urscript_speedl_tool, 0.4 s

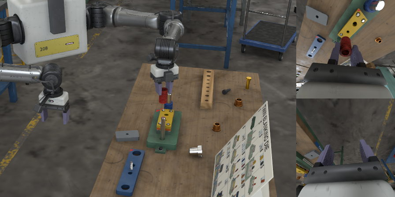R -319 867 1394, 0 100 0, -99 0 17, 72. L 81 796 1504, 0 100 1, 93 -1 37, 31. Base. Camera 1003, 1 49 87, 100 -3 0

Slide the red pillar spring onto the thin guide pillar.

speedl(in_tool([0.000, 0.000, 0.000, 0.00, 0.00, 0.00]), a=5) # right
rq_move(60) # right
speedl(in_tool([-0.136, -0.056, 0.021, 0.00, 0.00, 0.00]), a=5) # left
rq_move(255) # left
set_base([0.000, 0.000, 0.000])
